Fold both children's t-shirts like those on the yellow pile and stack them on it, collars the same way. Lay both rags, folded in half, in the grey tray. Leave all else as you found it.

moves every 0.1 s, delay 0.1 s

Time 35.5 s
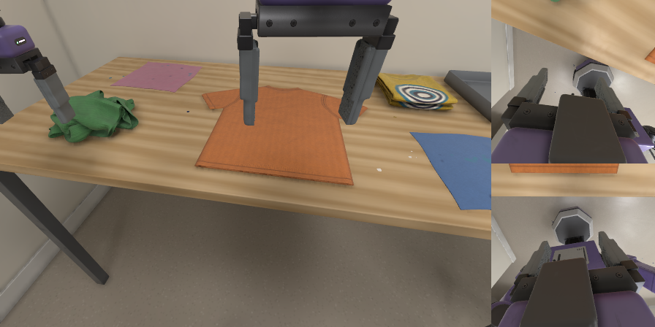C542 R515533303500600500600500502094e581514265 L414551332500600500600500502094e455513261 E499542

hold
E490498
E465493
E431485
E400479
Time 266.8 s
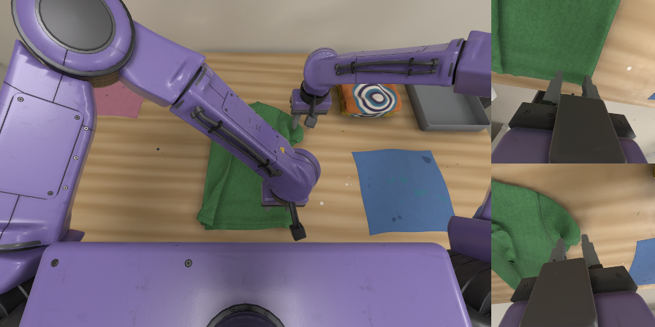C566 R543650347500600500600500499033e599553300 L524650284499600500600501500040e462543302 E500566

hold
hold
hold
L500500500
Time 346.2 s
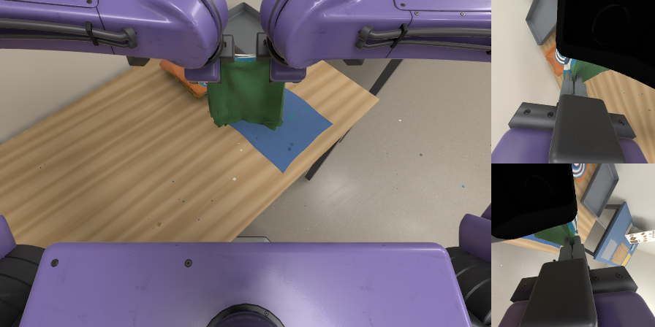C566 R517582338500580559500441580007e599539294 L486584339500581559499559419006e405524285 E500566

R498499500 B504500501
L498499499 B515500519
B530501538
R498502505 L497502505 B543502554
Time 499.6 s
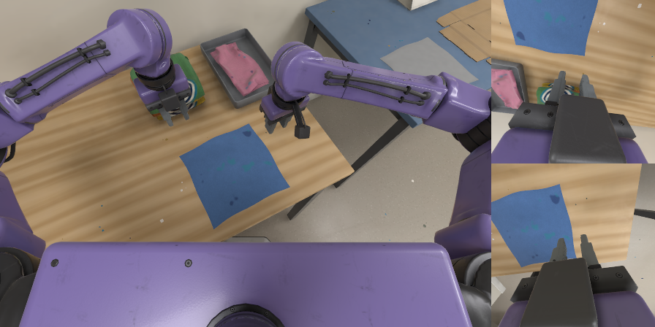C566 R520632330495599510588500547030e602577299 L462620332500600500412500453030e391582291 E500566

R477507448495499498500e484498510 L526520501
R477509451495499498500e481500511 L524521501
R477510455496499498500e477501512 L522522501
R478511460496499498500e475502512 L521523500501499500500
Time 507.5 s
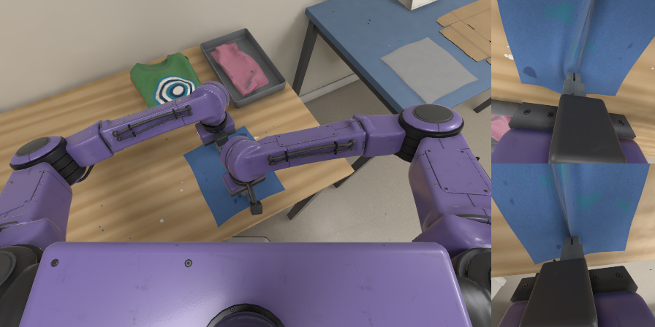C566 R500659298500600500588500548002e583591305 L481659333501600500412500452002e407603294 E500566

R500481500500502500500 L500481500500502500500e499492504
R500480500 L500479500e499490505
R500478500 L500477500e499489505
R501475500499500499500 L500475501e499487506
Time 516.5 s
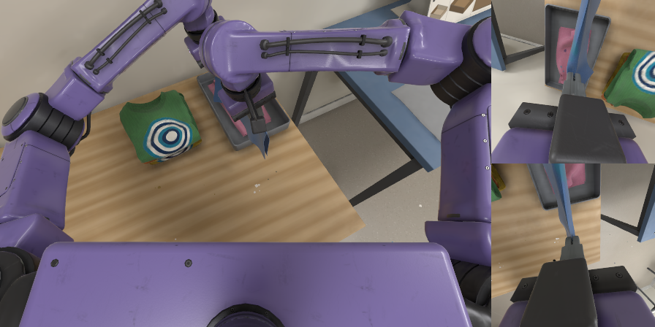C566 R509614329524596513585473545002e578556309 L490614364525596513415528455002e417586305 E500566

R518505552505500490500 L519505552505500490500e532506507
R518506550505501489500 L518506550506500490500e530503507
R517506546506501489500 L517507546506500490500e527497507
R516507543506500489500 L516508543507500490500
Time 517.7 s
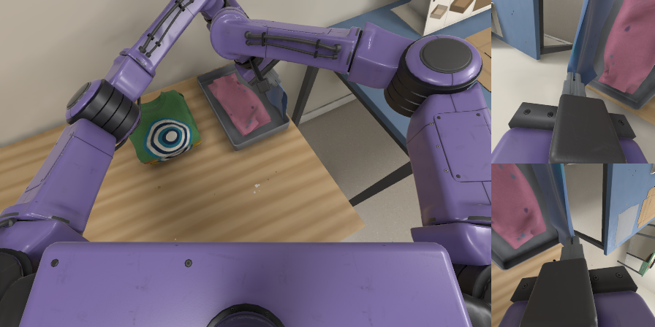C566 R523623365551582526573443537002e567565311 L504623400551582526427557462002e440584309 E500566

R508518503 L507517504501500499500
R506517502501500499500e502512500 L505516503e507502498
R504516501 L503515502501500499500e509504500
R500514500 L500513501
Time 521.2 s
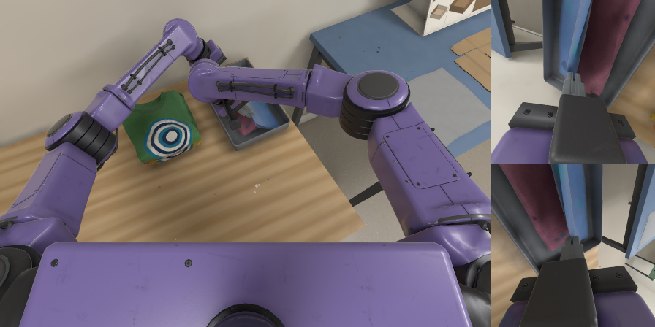C566 R504648355546586523576449539002e552580310 L485648391546586523424551460002e422598303 E500566

R485516492498500502500 L484517492499500503500
R486515493499500502500e492512495 L486515493
R488514493499500502500 L488514494499500502500
R490513494499500502500 L490513495
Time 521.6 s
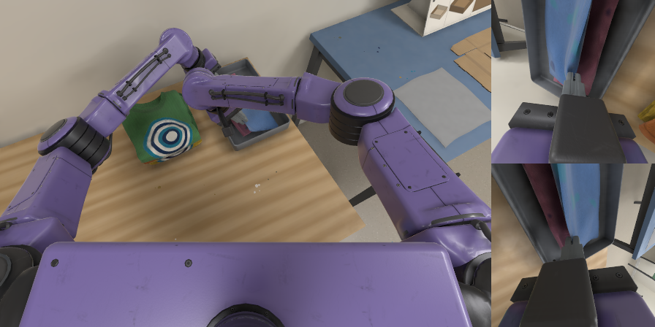C566 R499653353544587522578451540002e549583308 L480654388543587522422549460002e419600301 E500566

R492511495 L492511496499500502500
R495507497 L494507497
R497504498500500501500 Le500504498
hold
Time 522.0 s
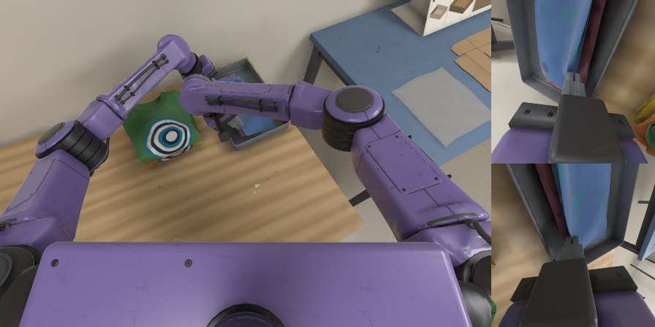C566 R496657352542588521578453541002e547585307 L477657387542588521422547459002e418600300 E500566

hold
hold
hold
hold
R500499500499500502514 L500500500499500502514
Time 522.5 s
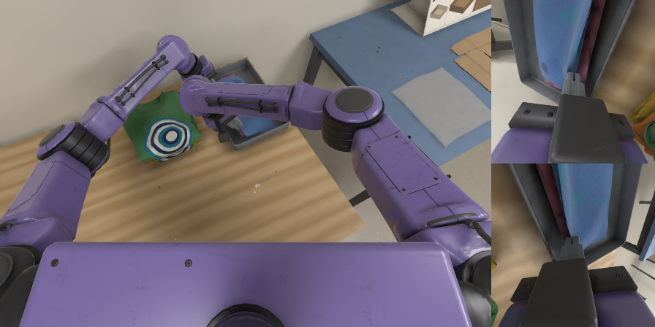C566 R496657351542588521578453541002e547585308 L477657387542588521421547459002e418601300 E500566

R500499500498500504500 L500500500498500503500
R501499500498500505500 L500499500498500505500
R501499500497500506500 L500499500497500506500
R499499500496500508500 L500499500496500509500
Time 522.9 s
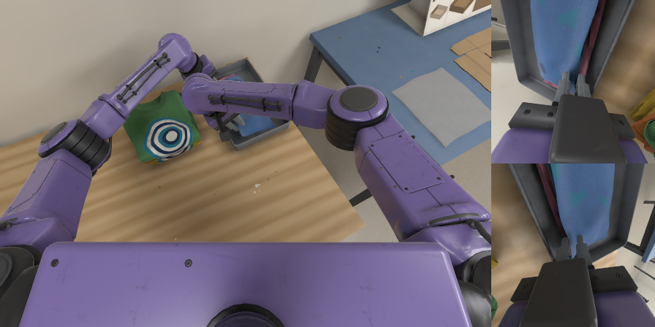C566 R496657351538591519580458542016e550585308 L477657387538591519420542458016e420600301 E500566

R498500499494500511500 L498500499494500511500
R497501498493500513500 L497501498493500513500
R496501498492500515500 L496501498493500514500
R496501498492500515500e521508500 L496501498493500515500
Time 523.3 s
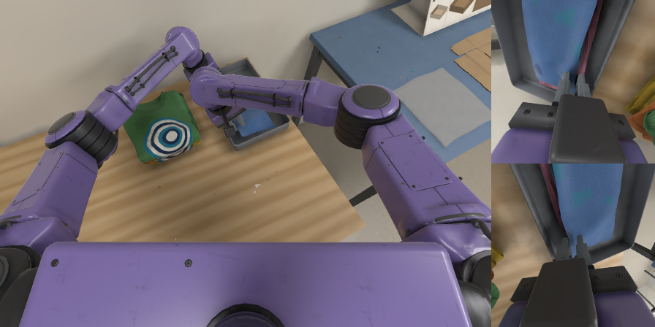C566 R495657351526596513585471544016e555585309 L476657387526596513415529456016e426596304 E500566

R497500498493500515500e521509500 L496500498493500515500
R498495499494500512500 L498494499494500512500
R499489499496500508500 L499488499496500509500
R500481500497500506500 L500480499497500506500
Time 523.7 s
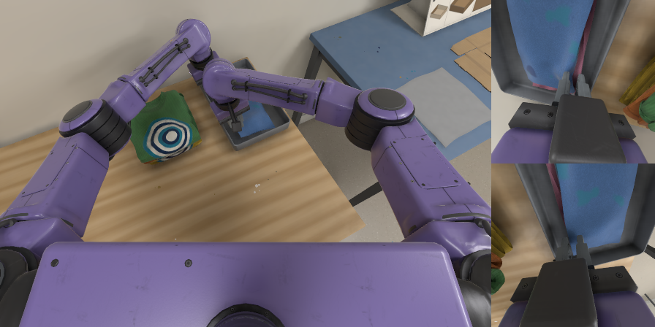C566 R494656351512599506588487546016e561587309 L475656386512599506412513454016e433592307 E500566

R500474499498500504500 L500474499498500505500
R501470498e509488503 L501470498499500502500e499490504
R503468497500500500500e508486503 L503468497500500500500e492493501
R506467494501501498500e508484503 L506467494501500498500
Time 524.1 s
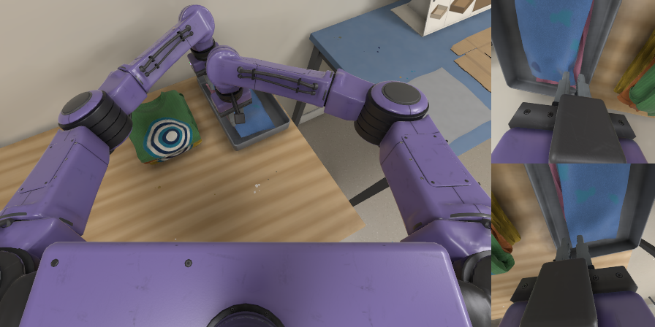C566 R495647350508600504588491546016e564583310 L476647386509600504412510454016e434588308 E500566

R508465491501500497500e510481503 L508465491501500497500
R511463487501500497500e513477503 L511462487501500497500
R513463486501500497500e515476502 L512463486
R511472489 L510472489501500498500
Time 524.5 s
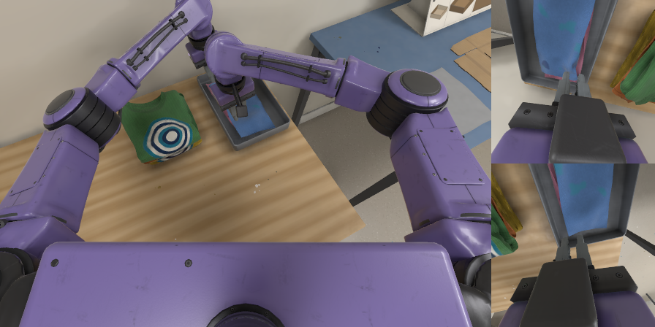C566 R497637347511599506588488546016e567579310 L479637383511599506412513454016e430587308 E500566

hold
hold
hold
L500500500
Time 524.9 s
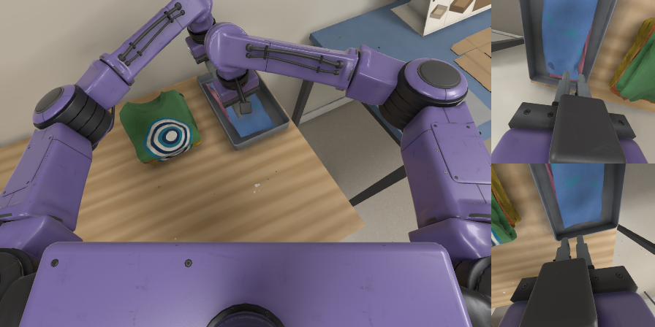C566 R499632345512599506588487545016e571574311 L480632381513599507412514454016e427585308 E500566

hold
R503494497500500501540 L500492494499500502540
R508484493499500503540 L499479487498500504540
R513475490497500505540 L497467479497500506540
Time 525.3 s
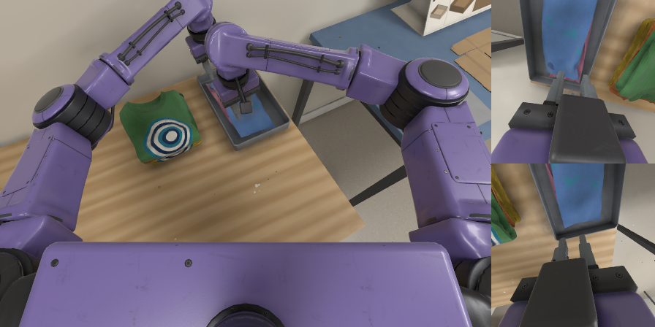C566 R500630345511599506588487545055e572573310 L480630379511599506412512454056e426584308 E500566

R516470487496500507539e530490495 L495461474496501507538
R518472486496500507500 L493464472496500507500
R519477486496500508500 L490470472496500507500e486483499
R519484486497500506500 L486480473496500506500e483489497
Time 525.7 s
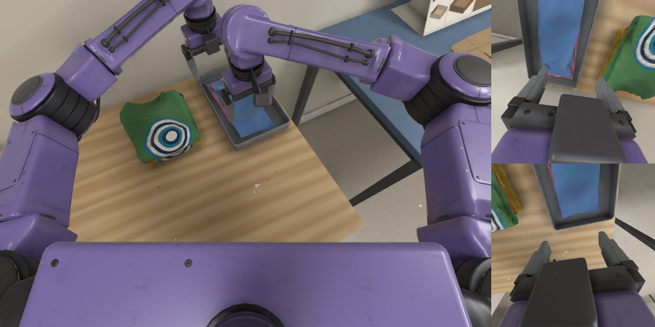C566 R505621341503600502589496546094e582570309 L478618371504600502411504454094e421578308 E500566

R520490486 L484488474497499504500e478493494
R521494485 L482495474498498502500e473498491
R521496485499500500500 L480497474499497501500e470498489
R522497485 L478498473e469501487
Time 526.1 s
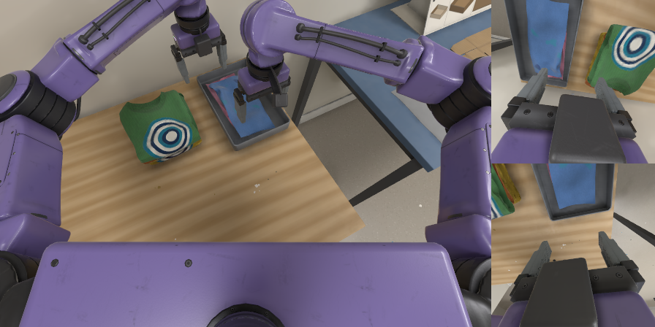C566 R512618336500600500589500546094e590569306 L473615363501600500412501453094e413576306 E500566

R522497486 L476499473499498501500
R523498486 L475499472499497500500
R524498486 L474499472
R525498485e524501487 L472499471499497500500
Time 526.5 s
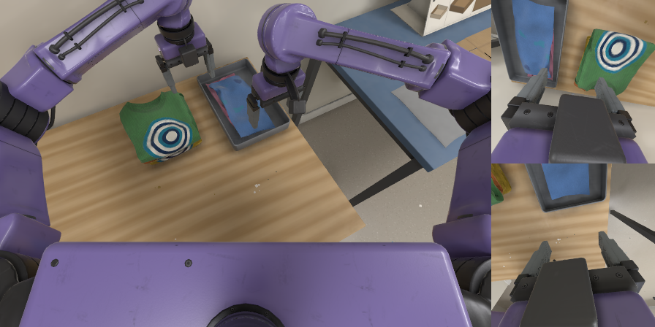C566 R519618331500600500589500546094e598568302 L465615354500600500413500450094e403576300 E500566

R525498485 L470499471
R525499485 L469500470499497500500
R526499486 L467500470
R527499486 L465500470499497500500e468500470
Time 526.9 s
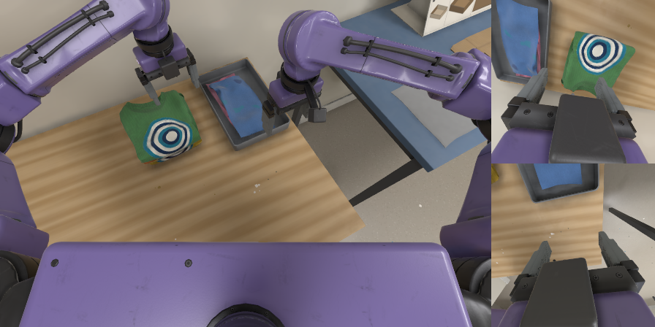C566 R526617327500600500589500546094e604569299 L457614346500600500414500448094e395575295 E500566

R527498486 L463500469500497500500
R528499486e524502480 L461500469
R528499486 L459500468500497500500
R529499486 L457500468
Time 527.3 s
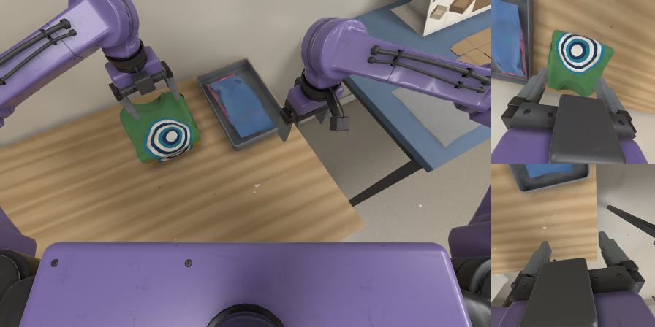C566 R535617323500600500589500546094e612568292 L445615337500600500416501446094e384575284 E500566

R530499486 L456499468499497501500
R531499486 L454500468499497501500
R531499486 L452500468499497500500
R532499486 L449500468499497500500
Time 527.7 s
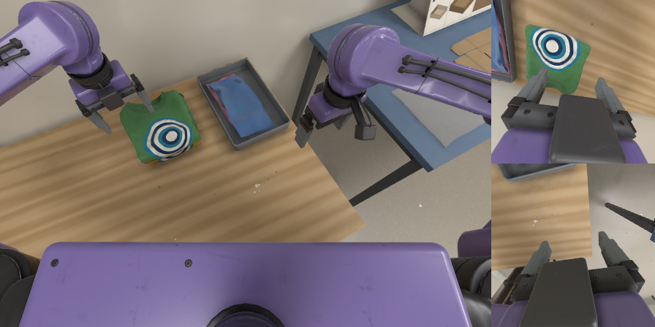C566 R545617319500600500589500546094e620568284 L431614327500600500418500443094e374573269 E500566

R532499485e522502467 L447500468
R533500485e520502466 L446499468499498500500
R534500486e519502464 L444499469500497500500
R529500488e516500468 L453499474
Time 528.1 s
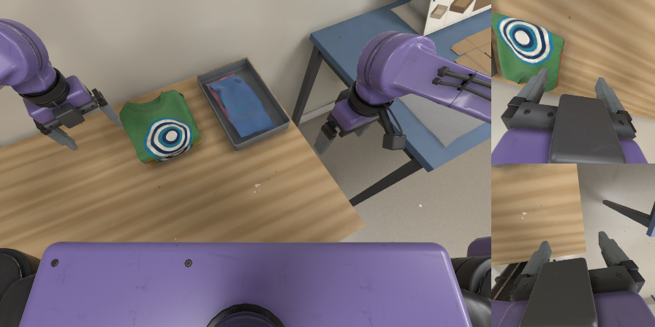C566 R557616314500600500589500546094e629569270 L412614315501600500419501441094e368568245 E500566

R519500492e510500479 L469500483
hold
L495501498499500501500
hold
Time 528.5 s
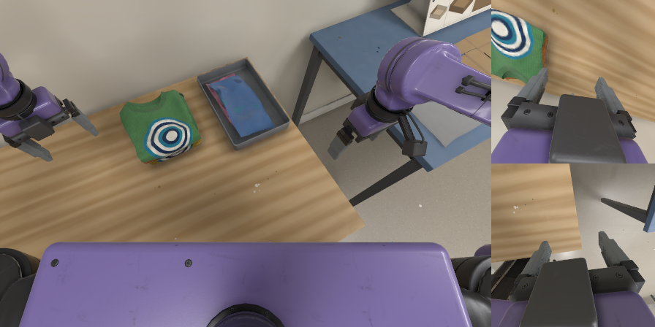C566 R561616312500600500589500546094e631569265 L405614311501600500420501440094e367566236 E500566

hold
hold
hold
hold
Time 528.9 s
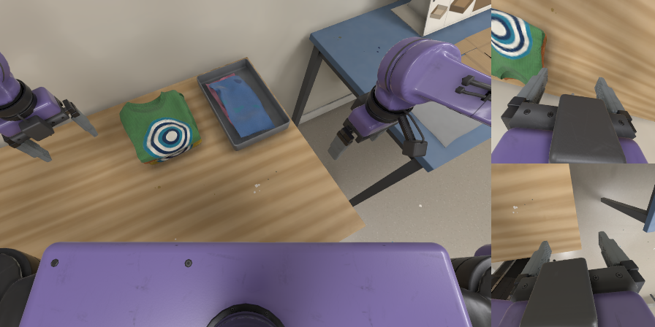C566 R561616312500600500589500546094e631569265 L404614311500600500420500440094e367566236 E500566

R500500501
hold
R500500501
hold
hold
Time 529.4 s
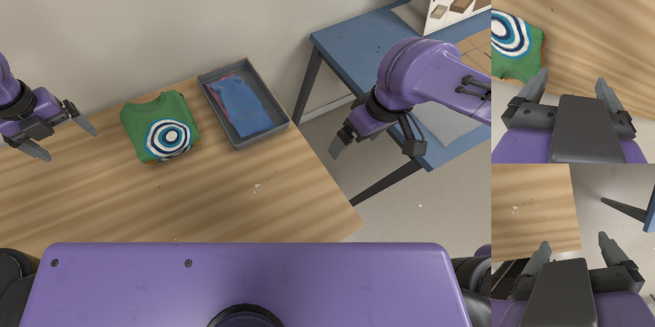C566 R561616312500600500589500546094e631569265 L404614311500600500420500440094e367566236 E500566

hold
hold
hold
hold
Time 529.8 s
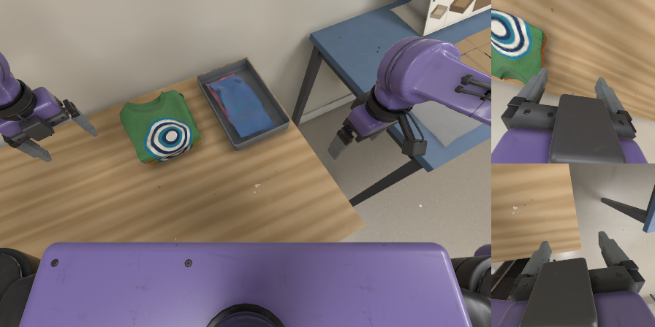C566 R561616312500600500589500546094e631569265 L404614311500600500420500440094e367566236 E500566

hold
hold
hold
hold
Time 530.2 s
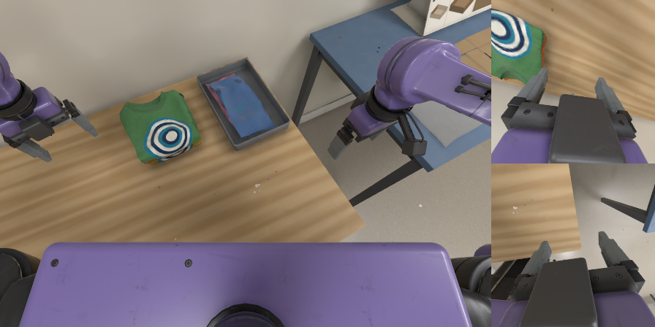C566 R561616312500600500589500546094e631569265 L404614311500600500420500440094e367566236 E500566

done
